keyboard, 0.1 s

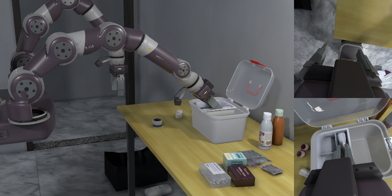R 260 439 1361, 66 72 21, 30 0 -95, 14. L -135 447 1650, 0 100 0, 31 0 -95, 94. Camera 1255, 0 28 96, 100 1 0

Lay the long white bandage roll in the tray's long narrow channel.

R> r4 z6
